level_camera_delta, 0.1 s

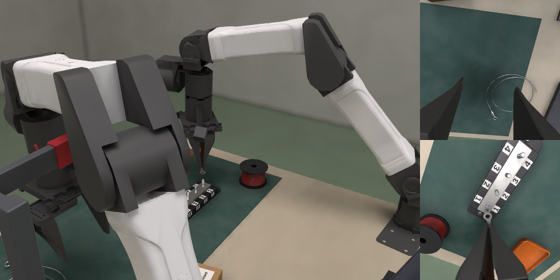R -16 480 817, -1 100 -1, -98 -2 -18, 4. L -184 436 519, 4 100 -3, -61 1 -79, 75. Camera 546, 0 46 89, 100 -1 0

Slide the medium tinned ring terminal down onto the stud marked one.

R499502500500500500497
